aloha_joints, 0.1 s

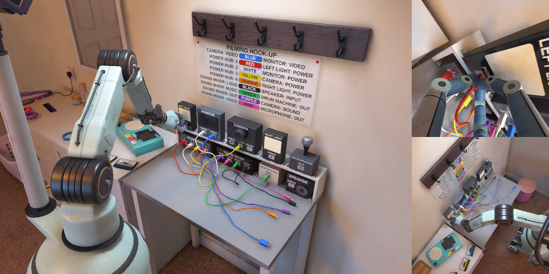R joints -32 48 96 57 -32 24, 647 290 150, 82 1 -58, 32 -85 43, 2, tips 0 -13 145, 1 0 140, -12 6 146. Torso joints 318. Base. Camera -289 -666 863, 65 56 -51, 64 -77 -4
[-0.562, 0.844, 1.674, 0.989, -0.562, 0.412, 0.01, 0.000, -0.013, 0.145, 0.001, 0.000, 0.140, -0.012, 0.006, 0.146, 0.318, 0.000, 0.000, 0.000]

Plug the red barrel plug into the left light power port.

[-0.564, 0.845, 1.678, 0.980, -0.570, 0.422, 0.00, 0.000, -0.014, 0.145, 0.002, 0.001, 0.140, -0.013, 0.007, 0.146, 0.319, 0.000, 0.000, 0.000]
